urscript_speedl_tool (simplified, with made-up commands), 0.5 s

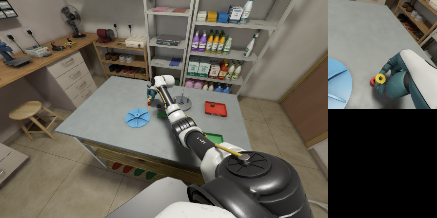R -92 564 629, -25 96 -16, -54 0 84, 7, tips 15 32 124, 16 64 125, 6 44 67, -9 40 59, -21 39 53. Base. Head -33 45. Camera 1460, 1 73 69, 100 -2 0

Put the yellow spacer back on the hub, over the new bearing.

speedl(in_tool([-0.094, -0.079, -0.174, 0.00, 0.00, 0.00]), a=5)
rq_move(255)
set_thumb([0.002, -0.001, 0.001])
set_index([0.000, 0.000, 0.000])
set_middle([0.000, 0.001, -0.005])
set_ring([-0.002, 0.002, -0.005])
set_little([-0.001, 0.004, -0.004])
set_base([0.000, 0.000, 0.000])
set_head([0.00, 0.00])
